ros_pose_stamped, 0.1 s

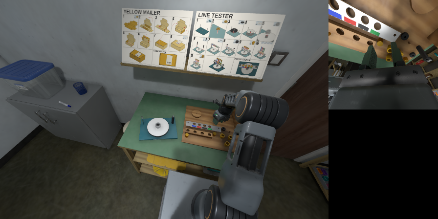R 562 -74 125, 0 1 -100, 59 -80 -1, 38. Base. Camera 17 184 774, 65 15 -74, 22 -98 0
pose: {position: {x: 0.5616, y: -0.0737, z: 0.1250}, orientation: {x: -0.950, y: -0.313, z: -0.002, w: 0.005}}
gripper: {position: 0.0379}
base: {forward: 0.0000, left: 0.0000, turn_left: 0.000}

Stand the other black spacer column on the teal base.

pose: {position: {x: 0.5634, y: -0.1266, z: 0.1209}, orientation: {x: -0.950, y: -0.311, z: -0.002, w: 0.004}}
base: {forward: 0.0002, left: 0.0000, turn_left: 0.000}
